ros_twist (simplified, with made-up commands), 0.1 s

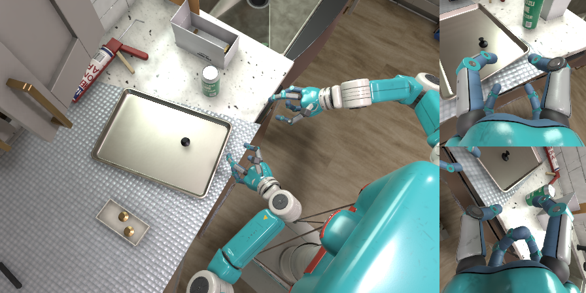R 441 -209 149, 67 44 -60, 54 -84 0, 50, tips 0 -32 123, 48 0 123, 0 31 124, 17 0 84. L 440 -31 87, 84 -25 -47, 12 -77 62, 69, tips 0 41 123, 41 0 123, 0 -41 124, -41 0 123. Camera 314 233 1063, 19 -24 -95, -76 -65 1

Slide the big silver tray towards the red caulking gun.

right_twist: {linear: {x: 0.000, y: 0.000, z: 0.000}, angular: {x: 0.00, y: 0.00, z: 0.00}}
right_gripper: {position: 0.050}
right_thumb: {thumb_x: 0.000, thumb_y: 0.000, thumb_z: 0.000}
right_index: {index_x: 0.000, index_y: 0.000, index_z: 0.000}
right_middle: {middle_x: 0.000, middle_y: 0.000, middle_z: 0.000}
right_ring: {ring_x: 0.000, ring_y: 0.000, ring_z: 0.000}
left_twist: {linear: {x: -0.007, y: -0.002, z: 0.007}, angular: {x: 0.00, y: 0.00, z: 0.00}}
left_gripper: {position: 0.068}
left_thumb: {thumb_x: 0.000, thumb_y: 0.000, thumb_z: 0.000}
left_index: {index_x: 0.000, index_y: 0.000, index_z: 0.000}
left_middle: {middle_x: 0.000, middle_y: 0.000, middle_z: 0.000}
left_ring: {ring_x: 0.000, ring_y: 0.000, ring_z: 0.000}
